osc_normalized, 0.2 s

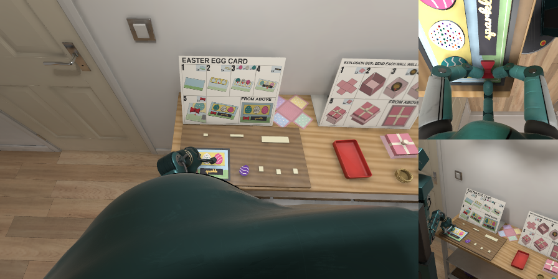R 375 -37 17, 0 0 -100, -64 77 0, 20, tips 0 -19 136, 16 9 137, -16 9 136. Base. Camera 91 -21 812, 44 -15 -88, -32 -95 0

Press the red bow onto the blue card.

[-0.013, -0.036, 0.034, 0.000, 0.000, 0.000, 0.73, 0.000, 0.000, 0.000, 0.000, 0.000, 0.000, 0.000, 0.000, 0.000, 0.000, 0.000, 0.000]
